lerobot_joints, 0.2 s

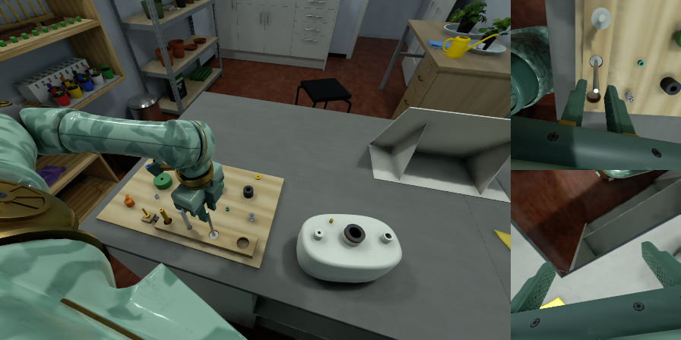R joints 87 78 -90 144 -132 104 -146, 305 -290 189, 0 0 -100, 0 100 0, 110. L joints 49 77 -58 142 105 -107 15, 304 298 151, 0 0 -100, 99 16 0, 24. Torso joints 312. Base. Head 35 47. Camera 141 45 597, 56 39 -74, 57 -82 0
{"right_j1.pos": 87.1, "right_j2.pos": 77.8, "right_j3.pos": -89.6, "right_j4.pos": 143.8, "right_j5.pos": -132.2, "right_j6.pos": 103.7, "right_j7.pos": -146.2, "right_grip.pos": 100, "left_j1.pos": 48.6, "left_j2.pos": 76.7, "left_j3.pos": -57.5, "left_j4.pos": 141.6, "left_j5.pos": 104.9, "left_j6.pos": -106.5, "left_j7.pos": 15.2, "left_grip.pos": 22, "t1.pos": 311.9, "forward.pos": 0.0, "left.pos": 0.0, "turn_left.pos": 0.0, "pan.pos": 34.9, "tilt.pos": 47.3}

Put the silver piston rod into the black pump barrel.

{"right_j1.pos": 87.1, "right_j2.pos": 77.9, "right_j3.pos": -89.6, "right_j4.pos": 143.8, "right_j5.pos": -132.2, "right_j6.pos": 103.7, "right_j7.pos": -146.2, "right_grip.pos": 100, "left_j1.pos": 46.1, "left_j2.pos": 76.2, "left_j3.pos": -58.4, "left_j4.pos": 140.5, "left_j5.pos": 100.7, "left_j6.pos": -104.1, "left_j7.pos": 13.7, "left_grip.pos": 22, "t1.pos": 311.9, "forward.pos": 0.0, "left.pos": 0.0, "turn_left.pos": 0.0, "pan.pos": 35.0, "tilt.pos": 47.3}
